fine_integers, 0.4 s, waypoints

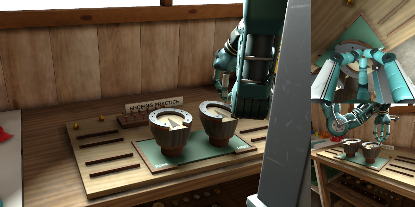R 392 -155 1043, -1 0 -100, -95 -31 1, 3, tips 0 -9 152, 8 5 152, -9 5 152. Base. Camera -417 442 1417, 85 -36 -38, -39 -92 0
39156,-15522,104288,25351,-18499,-70,289,0,-921,15173,842,486,15203,-892,515,15193,0,0,0

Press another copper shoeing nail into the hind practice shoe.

39156,-15522,103488,25403,-18542,-10,0,0,284,14511,-736,-422,14148,688,-394,14141,22,0,1
